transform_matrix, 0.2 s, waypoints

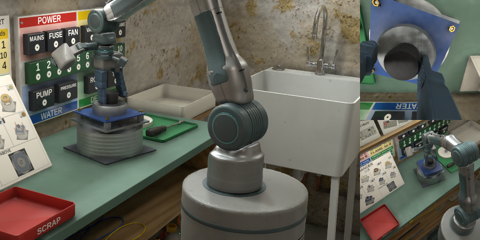R 515 -148 176, 1 0 -100, 38 93 0, 70. Base. Camera -357 1470 632, 34 -90 -27, -93 -36 4
matrix: -0.927 0.376 0.005 0.515 0.376 0.927 -0.002 -0.148 -0.005 0.000 -1.000 0.176; gripper: 0.070
base: 0.000 0.000 0.000

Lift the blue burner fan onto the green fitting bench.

matrix: -0.926 0.377 0.004 0.515 0.377 0.926 -0.001 -0.148 -0.004 0.000 -1.000 0.176; gripper: 0.030
